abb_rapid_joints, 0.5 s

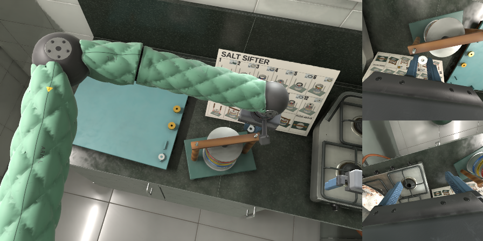R joints 102 82 -102 131 -89 89 -131, 548 -425 303, 0 0 -100, 0 100 0, 110. L joints 98 14 -105 100 95 -75 82, 696 -143 241, 0 0 -100, 5 100 0, 23. Torso joints 803. Camera 333 3 1088, 37 9 -93, 24 -97 0
T_ROB_R: MoveAbsJ [101.8,81.7,-101.9,131.1,-89.2,88.8,-130.7], vmax, fine, tool0;
T_ROB_R: g_MoveTo 110.0;
T_ROB_L: MoveAbsJ [98.0,14.1,-105.4,100.2,94.9,-75.4,81.6], vmax, fine, tool0;
T_ROB_L: g_MoveTo 22.8;
Set_torso [802.6];

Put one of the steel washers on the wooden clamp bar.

T_ROB_R: MoveAbsJ [102.1,81.6,-101.7,131.2,-89.0,89.0,-130.6], vmax, fine, tool0;
T_ROB_L: MoveAbsJ [97.7,11.3,-105.4,97.2,95.3,-74.8,80.8], vmax, fine, tool0;
T_ROB_L: g_MoveTo 0.9;
Set_torso [800.1];
